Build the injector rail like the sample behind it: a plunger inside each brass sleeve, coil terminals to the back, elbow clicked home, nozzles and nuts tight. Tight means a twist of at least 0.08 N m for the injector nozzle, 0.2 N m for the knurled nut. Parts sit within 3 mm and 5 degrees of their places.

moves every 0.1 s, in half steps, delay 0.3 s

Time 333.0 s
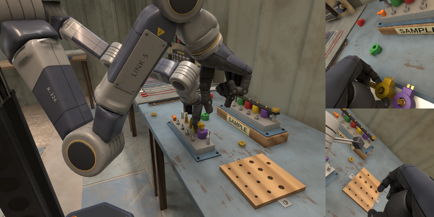C524 R529543348500600500587500549023t515521624i515573625m507544574r490540566l479539559e468555331 L527589411500600500467500406014t515473624i515432625m507455563r490458556l478458551e459531434

hold
Lt500488497i502513497r500499500
Lt500496499i501504499
Lt500501500i500499500r500501500
Lt501502500i500498500r500501500
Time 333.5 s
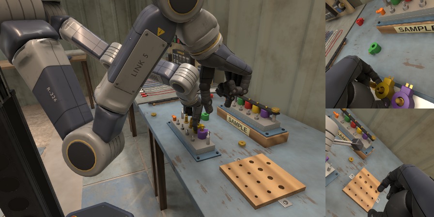C524 R529543349500600500587500549023t515521624i515573625m507544574r490540566l479539559e468555331 L527590411500600500467500406014t514473624i515432625m507455563r490458556l478458551e459531433

Lt501503500i500497500
Lt500504500i500496500
Lt500507500i500494500m500501505r500501502l500502504
Li500496500m500501506r500501506l500501503
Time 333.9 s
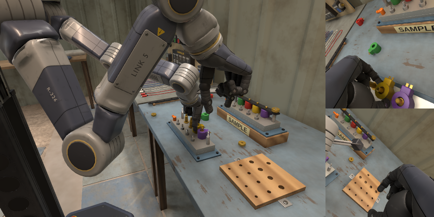C524 R529543348500600500587500549023t515521624i515573625m507544574r490540566l479539559e468555331 L527590411500600500467500406017t514475624i515430625m507455563r490458556l478458551e459531433

L506506502m499499507l501502506
Lm499500506l501501502
L506504499m500500505r500500502l500500502
L506490499t501500500m500501504r500500502l500500502
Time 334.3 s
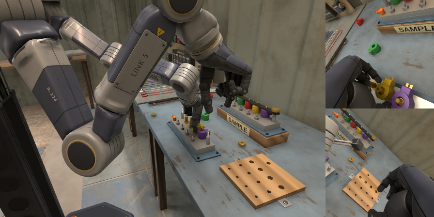C524 R529543348500600500587500549023t515521624i515573625m507544574r490540566l479539559e468555331 L527590411500600500467500406026t514481624i515424625m507456567r490460560l478460554e459531433

L506476502m500500502r500500502
L511462516502504501500r500500502
L518456533502510501500m500500501r500500502l501500502
L529470561500518500500r500500502
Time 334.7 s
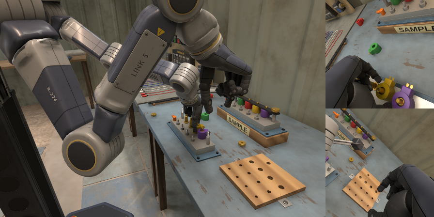C524 R529543348500600500587500549023t515521624i515573625m507544574r490540566l479539559e468555331 L527588411500600500467500406027t515482624i515424625m506456573r490460563l478460557e459531434

L541490593499526502500e492526591
L550502614499532502500e487524602
L552512621500534500500e479524599
L546530609500532500500
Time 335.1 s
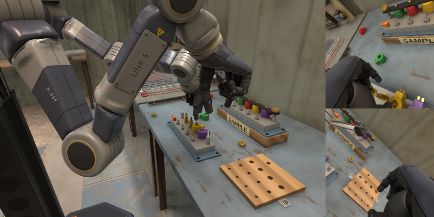C524 R529543348500600500587500549023t515521624i515573625m507544574r490540566l479539559e468555331 L531580421500600500458500409027t515482624i515424625m506457574r490460566l479460559e460533447

L541544590500526500500
L529544559501516498500
L519534531501508498500
L510522513500504500500
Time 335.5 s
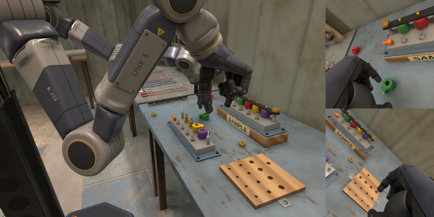C524 R529543349500600500587500549023t515521624i515573625m507544574r490540566l479539559e468555331 L540583445499600500437499422027t515482624i515424625m506457574r490460566l479460559e457536463

hold
hold
hold
L506516499
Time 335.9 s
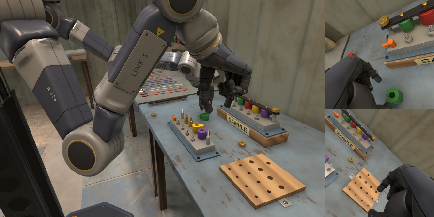C524 R529543349500600500587500549023t515521624i515573625m507544574r490540566l479539559e468555331 L543588451499600500433500426027t515482624i515424625m506457574r490460566l479460559e456537465

L507526498500502500500
L508532499
L507534500
L506534502
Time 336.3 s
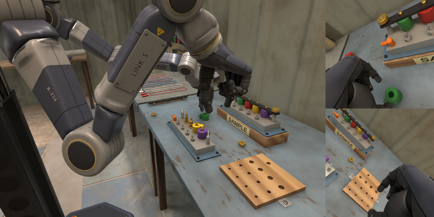C524 R529543349500600500587500549023t515521624i515573625m507544574r490540566l479539559e468555331 L543591451500600500432500426027t515482624i515424625m506457574r490460566l479460559e456537464

L506530502
L507524500
L506520499
hold
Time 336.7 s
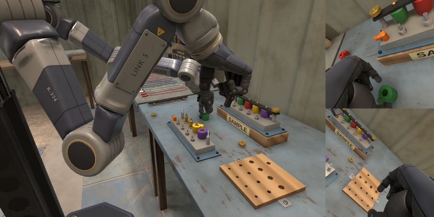C524 R529543349500600500587500549023t515521624i515573625m507544574r490540566l479539559e468555331 L543597451500600500432500427027t515482624i515424625m506457574r490460566l479460559e456538462

L506508502
hold
hold
Lt500496500i500504500
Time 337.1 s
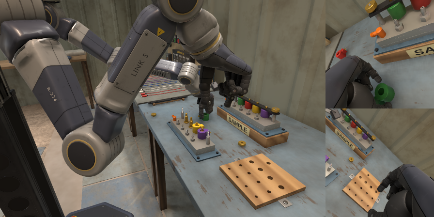C524 R529543349500600500587500549023t515521624i515573625m507544574r490540566l479539559e468555331 L543599451500600500432500427027t515482624i515424625m506457574r490460566l479460559e456538462

Lt500495500i500505500
Li500505500
Lt500496500i500505500
Lt500497500i500505500
Lt500497500i500505500
Lt500496500i500505500
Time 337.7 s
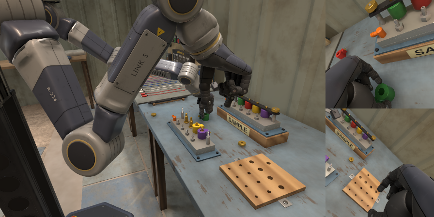C524 R529543349500600500587500549023t515521624i515573625m507544574r490540566l479539559e468555331 L543599451500600500432500427019t515477624i515429625m506457574r490460566l479460559e456538462

Li500505500
Li501504499
Lt500491498i501510497m500500498r500500498l500500499
Lt501485496i502515495m500500497r500500497l500500497
Lt501483495i502516495
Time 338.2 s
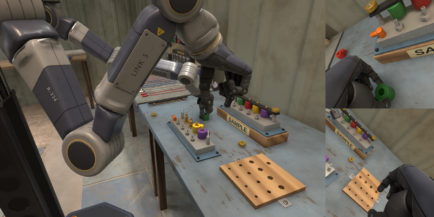C524 R529543349500600500587500549023t515521624i515573625m507544574r490540566l479539559e468555331 L543598451500600500432500427015t515475625i515433626m506457574r490460566l479460559e456538462

L504504501t502482495i503517495m500500497r500500497
L504492501m500500497r500500497l501499498
L504476501500502500500m500500497l501499498
L502448497498512499500m500500497r500500497l501499498
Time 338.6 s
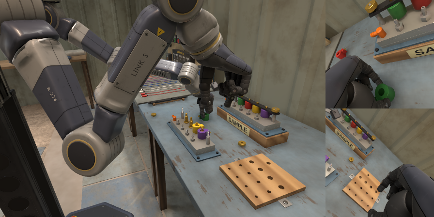C524 R529543349500600500587500549023t515521624i515573625m507544574r490540566l479539559e468555331 L543599451500600500432500427013t515474624i515434625m506456572r490460563l479460557e456538462

L496426492500528500500m500500497l500500498e475512554
L485422487500556500500m500500497r500499497l500500498e462518569
L477430481499580502500e451522573
L472452477499594502500m500500497r500499498l500499498e446524567
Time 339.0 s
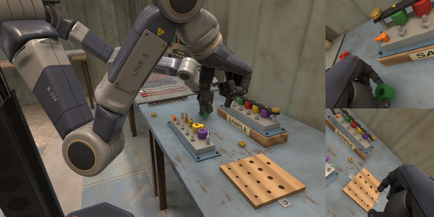C524 R529543349500600500587500549023t515521624i515573625m507544574r490540566l479539559e468555331 L543590450500600500427500431013t515473624i516434625m506456568r490460560l479459554e454539468

L470476473500600500500e450518558
L471494471500602500500
L471502471499602502500m500499499r500499499
L471504471499602502500
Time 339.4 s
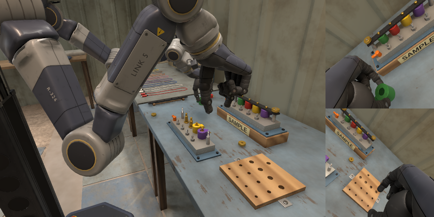C524 R529543349500600500587500549023t515521624i515573625m507544574r490540566l479539559e468555331 L537576446500600500401500485013t515473624i516434625m507456565r490459557l478459552e445542481

L472504474497602500500
L473504473497602500500
L473504473499602502500
L473504473499600502500
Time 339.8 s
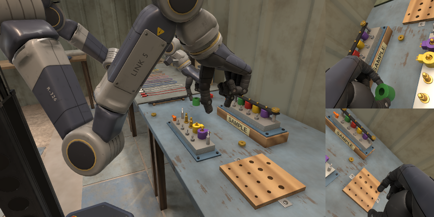C524 R529543349500600500587500549023t515521624i515573625m507544574r490540566l479539559e468555331 L529575439500600501418499557014t515473624i516434625m507455563r490458556l478458551e443540486

L476502475497592500500
L484502481498570499500
L493502490500544500500e516482495
L500504497499522502500
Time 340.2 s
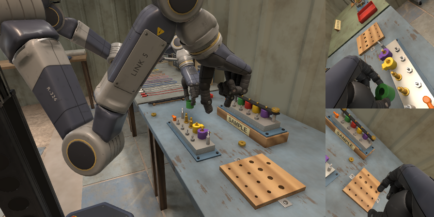C524 R529543349500600500587500549023t515521624i515573625m507544574r490540566l479539559e468555331 L522576434500600500479500598014t515473624i516434625m507455563r490458556l478458551e452533482

hold
hold
hold
L508512503
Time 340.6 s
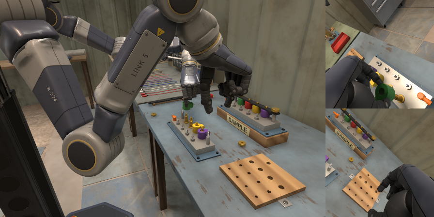C524 R529543349500600500587500549023t515521624i515573625m507544574r490540566l479539559e468555331 L519575431500600500508500600014t515473624i516434625m507455563r490458556l478458551e456529480

L508522503502500501500
L508528503
L506528502
L506524502
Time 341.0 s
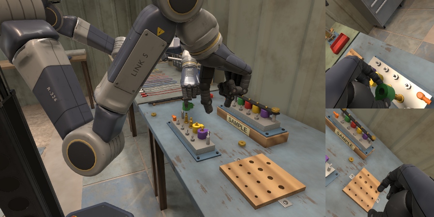C524 R529543349500600500587500549023t515521624i515573625m507544574r490540566l479539559e468555331 L520577432500600500507500600014t515473624i516434625m507455563r490458556l478458551e456529479

L506520502
L506518502
L506516502
L508514503
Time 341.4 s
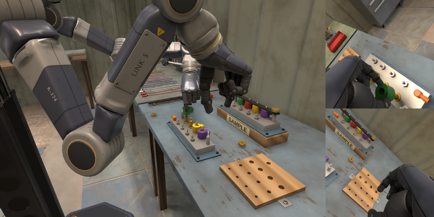C524 R529543349500600500587500549023t515521624i515573625m507544574r490540566l479539559e468555331 L520582432500600500508500600014t515473624i516434625m507455563r490458556l478458551e456531478

L508514503501500498500
L506512502
hold
Lt503483495r499499499
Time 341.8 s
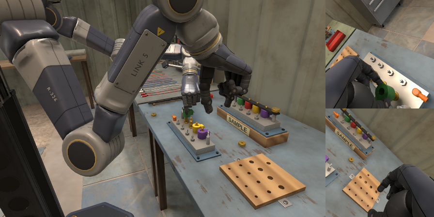C524 R529543349500600500587500549023t515521624i515573625m507544574r490540566l479539559e468555331 L520584432500600500507500600014t515473624i516434625m507455563r490458556l478458551e456531477

hold
hold
L507512500499496502500
L507522500499494502500
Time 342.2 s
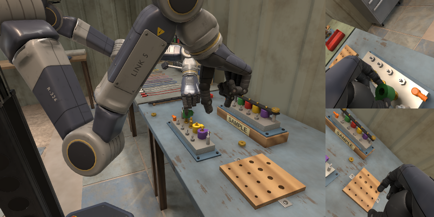C524 R529543349500600500587500549023t515521624i515573625m507544574r490540566l479539559e468555331 L520585432500600501507499600013t516473624i516434625m507455563r490457556l478458551e455532478

L506526502
L506524502
L507520500
L507516500
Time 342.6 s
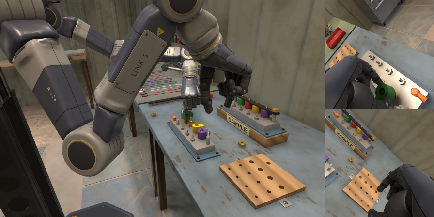C524 R529543349500600500587500549023t515521624i515573625m507544574r490540566l479539559e468555331 L520587432500600500505500600013t517473624i516434625m507455563r490457556l478458551e455533477

hold
hold
hold
Lt500491498i501509498
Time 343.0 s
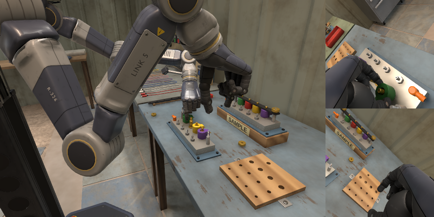C524 R529543349500600500587500549023t515521624i515573625m507544574r490540566l479539559e468555331 L520590431500600500505500600013t517473624i516434625m507455563r490457556l478458551e455533476

Lt499500500i500501500
Lt500502500i500499500
Lt500503500i500497500
Lt500503500i500496500
Lt500507500i500492500m500501503r500501502l500501502
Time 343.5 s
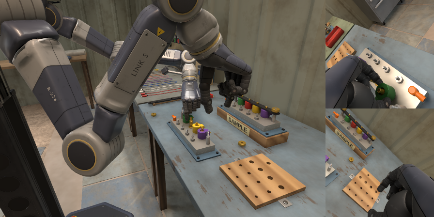C524 R529543349500600500587500549023t515521624i515573625m507544574r490540566l479539559e468555331 L520590431500600500505500600015t516475624i515433626m507455563r490457556l478458551e455533476

Lt499505500m500500506r501503503l500501504
Lt499504500m500500506r500502506l500501503
Lm500500506r500501503l501501505
Lm500501505r500500503
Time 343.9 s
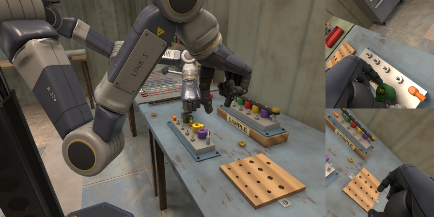C524 R529543349500600500587500549023t515521624i515573625m507544574r490540566l479539559e468555331 L520590431500600500505500600023t516480624i515427626m507456565r490458557l478459552e455533476

L506500502m500501504r500500502l501501504
L506488502m500500503r500500502
L508474509500494500500r500500502
L512462521500482500500r500500502l500500501
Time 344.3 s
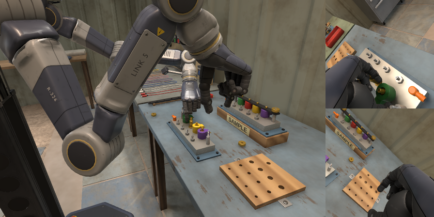C524 R529543349500600500587500549023t515521624i515573625m507544574r490540566l479539559e468555331 L520590431500600500505500600026t516482624i515424626m507456572r490460562l479460557e455533476

L520468544500460500500r500500502e460514555
L529486571500434500500r500500502e444524563
L535500591499416502500
L540504601499406502500
